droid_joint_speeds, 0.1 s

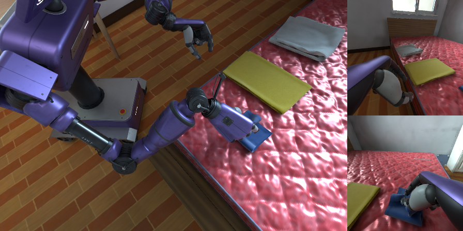R joints 65 19 -25 100 4 -85 85, 1052 -289 478, 43 39 -81, 66 -75 -1, 0, tips 27 84 214, 27 113 218, 11 79 109, -18 75 98, -39 73 89. L joints 106 35 -82 128 32 -99 139, 835 111 575, 40 -43 -81, -74 -67 -1, 33, tips 26 -40 218, 27 -123 220, 11 -76 130, -17 -70 116, -37 -68 104. Torso joints 11. Camera 836 -744 1363, -16 48 -86, 99 8 -13

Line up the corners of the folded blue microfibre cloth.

[0.00, 0.00, 0.00, -0.01, 0.00, 0.01, 0.00, 1.00, 0.000, 0.000, 0.000, 0.000, 0.000, 0.000, 0.000, 0.000, 0.000, 0.000, 0.000, 0.000, 0.000, 0.000, 0.000, 0.00, 0.01, 0.00, 0.00, 0.00, 0.01, 0.00, 0.80, 0.000, 0.000, 0.000, 0.000, 0.000, 0.000, 0.000, 0.000, 0.000, 0.000, 0.000, 0.000, 0.000, 0.000, 0.000, -0.001]
